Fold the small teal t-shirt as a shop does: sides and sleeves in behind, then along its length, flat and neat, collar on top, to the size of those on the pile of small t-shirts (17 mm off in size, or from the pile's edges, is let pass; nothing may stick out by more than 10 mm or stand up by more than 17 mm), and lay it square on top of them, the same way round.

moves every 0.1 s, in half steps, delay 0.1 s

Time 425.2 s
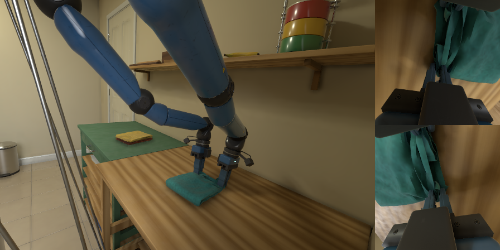C512 R540600421481598488565521573014e514502370 L516600443492598480435480426014e454519417

R494506492 L494504494
R494506492500500500495 L494504494500500500495
R494506492503500499500 L494502494501500498495
R494506494 L494502494503500499500
R494506494503500497500 L496502494505500497500
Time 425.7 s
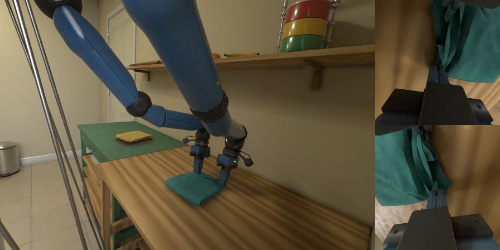C512 R540599420482598490565519574004e510511364 L514600442493598481435481426005e451521416

R496506494506500494500 L497502497506500496500
R497506495508500494500 L497502497506500494500
R496506494506500496500 L499502497506500494500
R497506497504500495500 L498504499506502496500
R497506497503500497500
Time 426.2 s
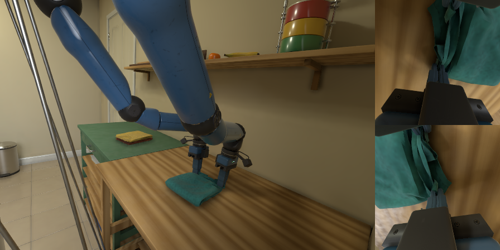C512 R539599420487599496566512575004e506519358 L514600441498599487434489426005e446525412

L500504500503500499500
hold
hold
R499502497500500500500 L498498499
R499498497 L499494497
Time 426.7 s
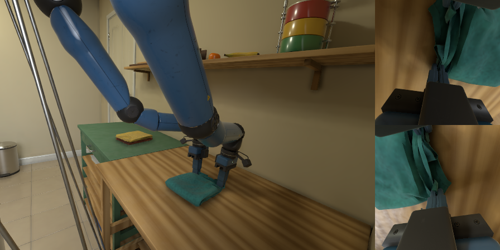C512 R539599420488599497566511575004e505520357 L514599441499599488434490425005e446526412

R497494497501500498500 L497490497503500499500
R495488496503500497500 L497486497
R496486494 L497486497503500499500
R497484497503500497500 L497486497503500497500
R499484497503500497500 L497484497504500495500
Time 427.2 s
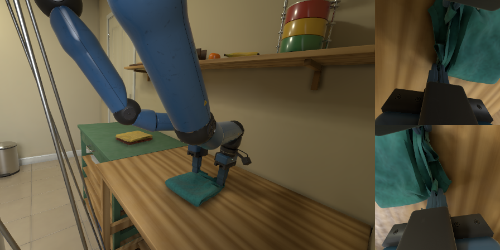C512 R538596419490599499566508575004e502523353 L513596441500600490434493425005e443528410

R499484497506500496500 L499482497504500495500
R497482497506500496500 L497482497506500496500
R495482496506500494500 L497480497508500496500
R497480497509500492500 L497480495508500494500
R497480495508500494500 L497480495507500492500
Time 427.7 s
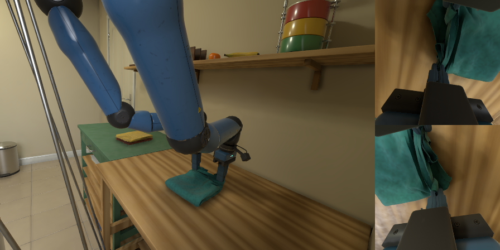C512 R538591418495600505566499575004e498528347 L513591440505600496434501425005e438531406

R497486497 L497488497
R498496499501500498500
hold
hold
hold
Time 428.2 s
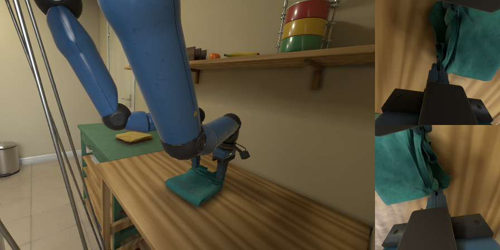C512 R537589418497600507566497575004e497529346 L513589439508600498434503425005e436532405

hold
hold
hold
hold
hold
hold
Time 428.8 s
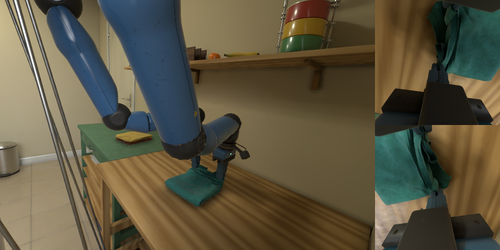C512 R537589418497600507566497575004e497529346 L513589439508600498434503425005e436532405

hold
hold
R503514503497500503500 L503514503499500504500
R506528506494500504500 L504528506494500506500
R506530506494500506500 L506528508494500506500
R504526506494500504500 L506526506494500504500
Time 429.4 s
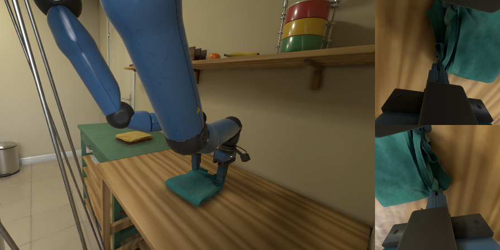C512 R538594419493600503566502575004e500526350 L513594440504600494434498425005e440530408

R503518503497500503500 L503520503495500503500
R502514501497500503500 L499514502497500503500
R502512501 L499510502
R499510502497500501500 L500512500497500501500
R499508502 L502510501
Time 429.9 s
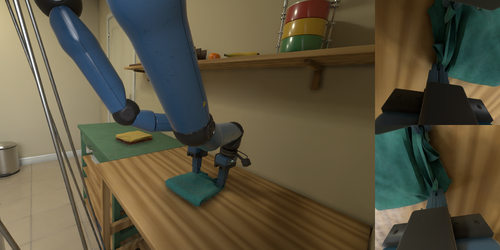C512 R539598419491600500566506575004e503523354 L514598441501600491434494425005e443528410

R500508500499498502512 L502506501
R501506498501498498500 L500504500499500502500
R500500500502500492528
R501496503506500489500
R504492506506500487540
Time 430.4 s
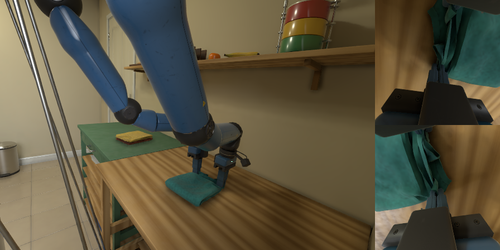C512 R539598420495600501566502575020e501524352 L514599441501600490434493425005e444527411

R506490506503500490528
R506488506499500496526
R504490506496500499500
R504496506494500500500
R504504506493500502500
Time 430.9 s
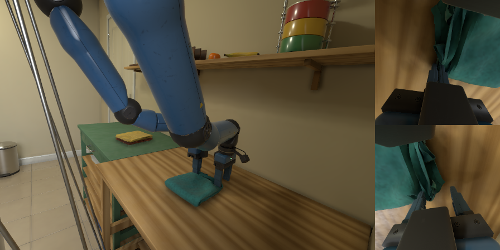C512 R541596421499600500566500575060e501523354 L514599441501600490434493425005e444527411

R503510505492500504500
R503516503492500506500
R502516501491500508500
R500514500494500506500
R500510500497500503500
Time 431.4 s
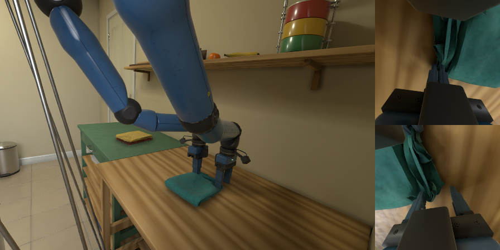C512 R541600422494600493566509575060e506516361 L514599441501600490434493425005e444527411

R500508500
hold
hold
hold
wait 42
R500508500499500502500
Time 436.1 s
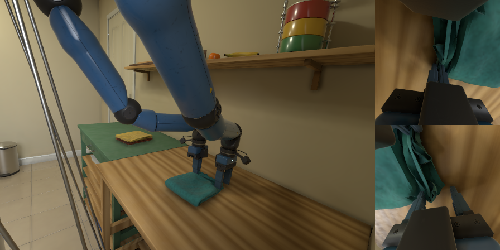C512 R541600422493599492565511575060e507515362 L514599441501600490434493425005e444527411

R500506500497500503500
hold
hold
hold
hold
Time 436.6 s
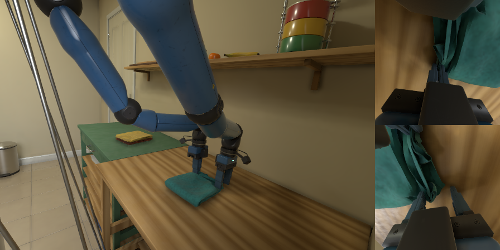C512 R541600422491599490565513575060e508512364 L514599441501600490434493425005e444527411

R500506500500500500494
hold
hold
hold
hold
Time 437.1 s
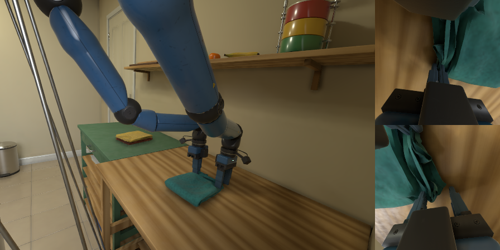C512 R541600422491599489565514575055e508511365 L514599441501600490434493425005e444527411

hold
R501506498501500498493
R499506497500500500500
R497506495499502502494
R496506494
R496506494497500501493
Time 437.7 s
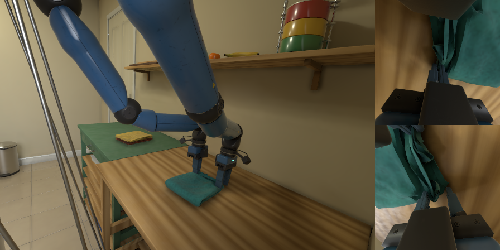C512 R540600421490599489565515574042e508512365 L514599441501600490434493425005e444527411

R494506492497500503500
R496506494497500503494
R496506494497500503500
R496508494495500503493
R496508492494500504500
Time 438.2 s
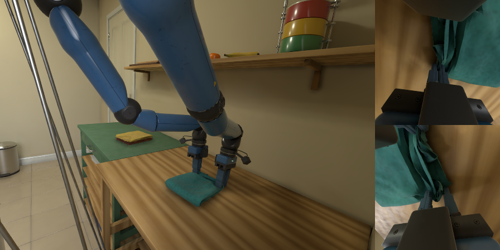C512 R539600420487598485565520573024e510509367 L514599441501600490434493425005e444527411

R496508492496500505493
R494508492497500503500
R496508492497500501494
R494508492
R494508492500500500495
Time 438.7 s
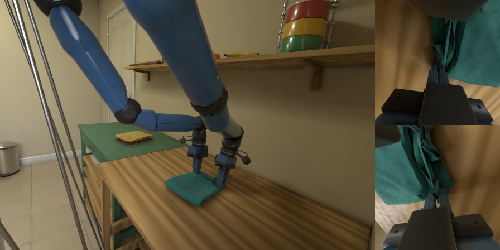C512 R538600419484597482564524573013e511507368 L514599441501600490434493425005e444527411

R494508492
R494508492498500499495
R492508491498500499495
R495510490501500498500
R498510493503500497500
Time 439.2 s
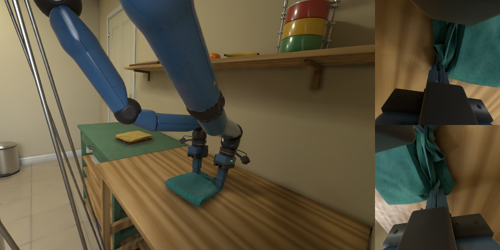C512 R537599418485597482564523573006e508512365 L514599441501600490434493425005e444527411

R498510493506500496500
R498510493506500494500
R498510493504500495500
hold
hold
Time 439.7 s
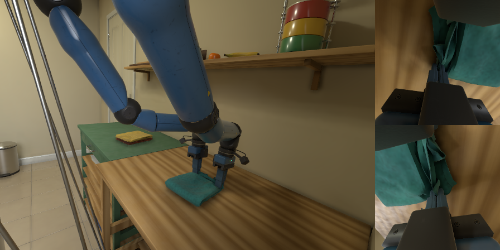C512 R537599418488598487565518574006e505517360 L514599441501600490434493425005e444527411

hold
hold
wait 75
R499506496504500495510 L500502500
R501500498509500492526
R502498501509500490500 L500500500
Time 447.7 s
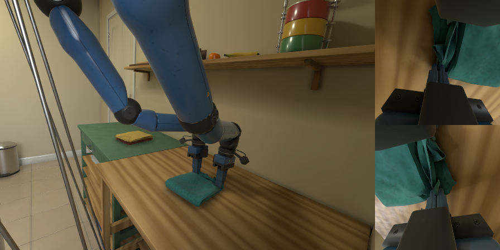C512 R537599418490599489565515574006e503520357 L514599441501600490434493425005e444527411

R504498506509500490540
R507496511509500492540
R510492514506500494539 L500500500
R510492514504500495500
R510494514
